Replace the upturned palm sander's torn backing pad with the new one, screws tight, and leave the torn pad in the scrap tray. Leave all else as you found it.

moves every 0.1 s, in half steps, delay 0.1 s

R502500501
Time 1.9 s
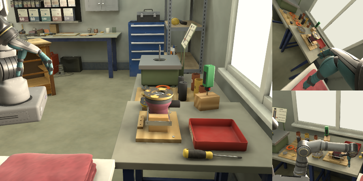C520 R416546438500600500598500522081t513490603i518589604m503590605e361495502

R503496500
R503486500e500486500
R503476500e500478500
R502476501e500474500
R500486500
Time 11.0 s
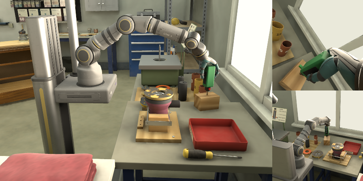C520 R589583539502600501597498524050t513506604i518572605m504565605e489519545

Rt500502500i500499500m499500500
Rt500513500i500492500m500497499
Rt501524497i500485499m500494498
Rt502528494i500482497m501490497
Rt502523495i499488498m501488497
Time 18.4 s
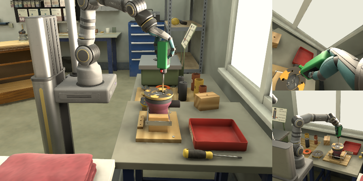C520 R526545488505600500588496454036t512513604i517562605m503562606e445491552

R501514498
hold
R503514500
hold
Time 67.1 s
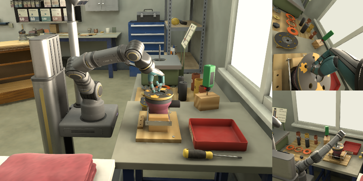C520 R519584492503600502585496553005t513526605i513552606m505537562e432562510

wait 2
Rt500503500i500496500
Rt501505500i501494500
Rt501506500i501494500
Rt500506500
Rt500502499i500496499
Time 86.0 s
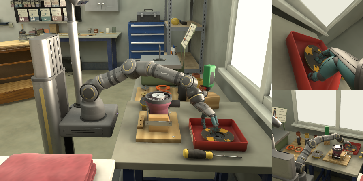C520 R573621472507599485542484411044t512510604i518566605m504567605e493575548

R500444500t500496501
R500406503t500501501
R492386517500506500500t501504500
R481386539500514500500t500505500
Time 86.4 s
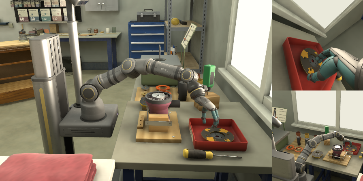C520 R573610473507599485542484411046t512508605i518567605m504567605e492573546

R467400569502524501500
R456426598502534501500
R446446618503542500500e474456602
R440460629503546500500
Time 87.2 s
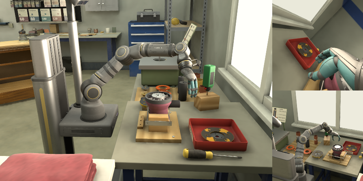C520 R558592504502599486506486401043t512511605i518567605m504567605e484562568

R421504626503550503500
R416516623503550503500
R411526619504550501500
R410534615503548503500
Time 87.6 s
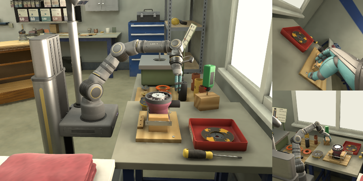C520 R544593527498599488477488404043t512512605i518567605m504567605e475558583

R408540611503548503500
R409544609503548503500e452502553
R419550597503544503500
R434560578503536503500
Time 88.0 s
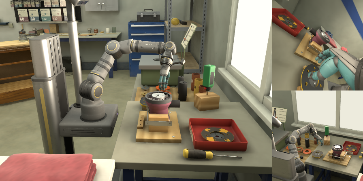C520 R532598543496599490456489411043t512512605i518567605m504567605e468557589

R454566553502524501500
R473566530502514501500
R487552513
hold
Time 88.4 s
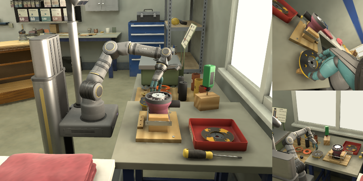C520 R525609552494599492444490418043t512512605i518567605m504567605e464559596

hold
hold
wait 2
R497508500500494500500
R494518501500488500500
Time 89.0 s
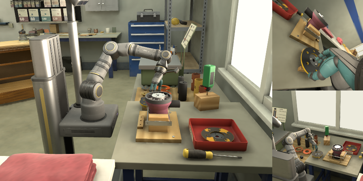C520 R524611552494599492444490418043t512512605i518567605m504567605e464560596

R494526501500486500500
R496528499
R498528499500494500500
R498526499
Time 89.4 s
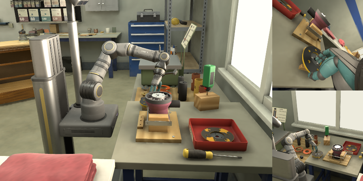C520 R524614552494599491449490415043t512512605i518567605m504567605e462559597

R498520499
hold
hold
hold
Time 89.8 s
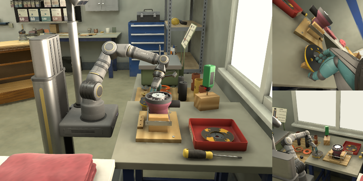C520 R523617552494599491450489414043t512512605i518567605m504567605e462560598

Rt500502499i500497500m500497500
Rt500504499i500495500m500495500
Rt500505500
Rt500504500i500495500m500495500
Rt500500501i500495500m500496500
Rt500498500i500495500m500501500
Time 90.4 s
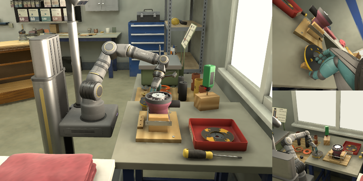C520 R523617552494599491450489414037t512515604i518565605m504564605e462560598

Ri500495500
Ri500494500
hold
Ri500493499
Ri500492499
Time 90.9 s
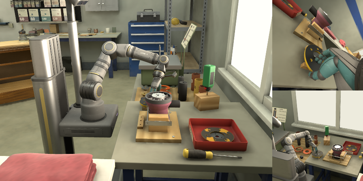C520 R523617552494599490450489414039t512513604i518564606m504565605e462560598

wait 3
Ri500494500
hold
Ri500493499
Ri500492499
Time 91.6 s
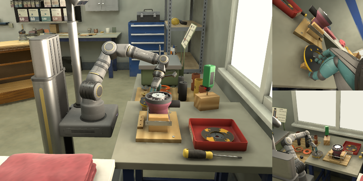C520 R523617552494599490450489414037t512513604i518560606m504565605e462560598

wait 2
Rt501508499i500493498m500498500
hold
R502504501
R503498500i500492499m500499500
R503488500
R501478498t500508499i499493499m500499500
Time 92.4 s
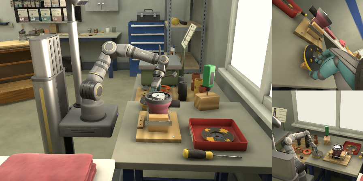C520 R523617552494599490450489414032t513516604i518558605m504563605e462560598

R501468498t501509499i499492498m500498500
R501464498t501511499m500497500
R500466500t501512498i500490497
R498474499t501513498i500488497m500497499
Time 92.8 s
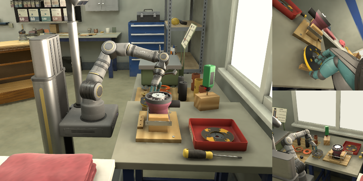C520 R523612552494599491450490414028t512518604i518556605m504561605e461558596

Rt501512497m500495498
Rt502513497i499489497m500494498
Rt502514497i499489497
Rt502514496i499488496m500493498
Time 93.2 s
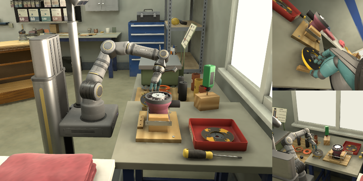C520 R523610552494599491450490414025t512520604i518555605m504561605e460558596

Rt502515496i500487496
R501502498494500501500t502516496i500486495m500493498
R502506501489500501500t502517496i500485495
R501512506477500502500t502519495
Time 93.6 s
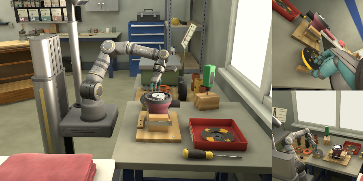C520 R523610552494599491450489414025t513520604i517554606m504561605e460558596

R498518509467500506500
R498520509462500505500
R499518507467500506500
R499516504475500505500
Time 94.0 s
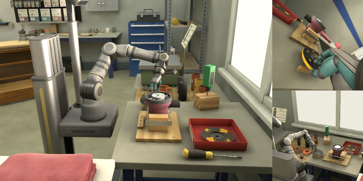C520 R523613553492596474450473418025t513521604i518555606m504561605e461564603

R500514503
R500512500
R501510498
R500508497
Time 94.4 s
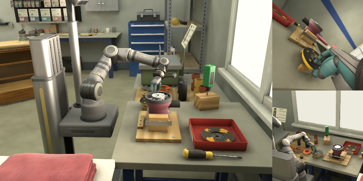C520 R523615553490593466451465420025t513521604i518555606m504561605e462567605

R500508497
R500506500
R500506500
hold
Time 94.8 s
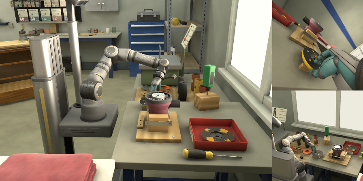C520 R523616553490593466451465420025t513521604i518555606m504561605e462567605

hold
R500502497t501510498i500492498m500497499
Rt500501500i499500500m500499500
Rt500499500i500501500m500501500
Rt500498500i500502500m500502500
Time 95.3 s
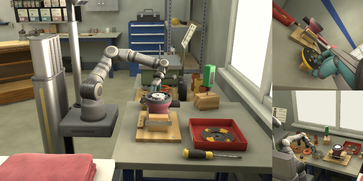C520 R523617553490593465451465420026t513520604i517555606m504561606e463568605

Rt500498500i500502500m500503500
Rt500497500i500503500m500503500
Rt500493500i500512499m500507500
Ri500514499m499504500
Ri500510499m499501500
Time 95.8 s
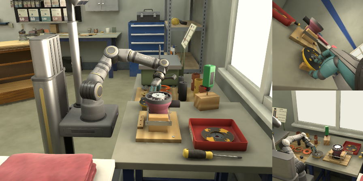C520 R523617553490593466451465420035t513516604i518561606m504566606e463568605

Ri500502500
R501494498i500498500
R501486498
R501480498504500498500
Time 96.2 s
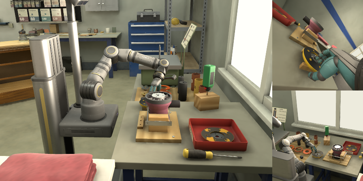C520 R523617553490593466451465420044t513512604i518569605m503567606e463567605

R501480496510500498500i500499500
R501482493522498495500
R502484488533498494500
R503488487539500493500
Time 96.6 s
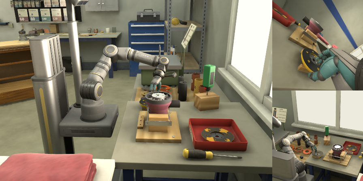C520 R523614553491595470451469419043t513512604i518567605m503567606e462565603

R502490488535500495500
R502494491525500495500
R501496496
hold
